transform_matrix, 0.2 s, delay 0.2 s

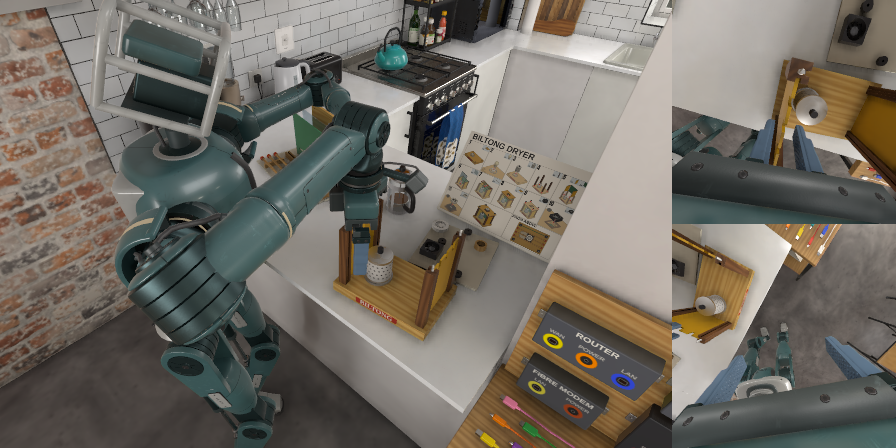R 357 -207 439, 0 0 -100, 0 -100 0, 110. L 403 124 239, 0 1 -100, 77 -63 0, 26. Base. Camera 305 -701 899, 3 76 -65, 100 -4 0
right matrix: 1.000 0.000 0.001 0.357 0.000 -1.000 0.001 -0.207 0.001 -0.001 -1.000 0.439; gripper: 0.110
left matrix: 0.634 0.774 0.000 0.403 0.774 -0.634 0.007 0.124 0.006 -0.004 -1.000 0.239; gripper: 0.026
base: 0.000 0.000 0.000

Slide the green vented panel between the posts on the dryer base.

right matrix: 1.000 0.000 0.000 0.357 0.000 -1.000 0.001 -0.207 0.000 -0.001 -1.000 0.439
left matrix: 0.492 0.871 0.001 0.381 0.871 -0.492 0.007 0.206 0.006 -0.002 -1.000 0.256
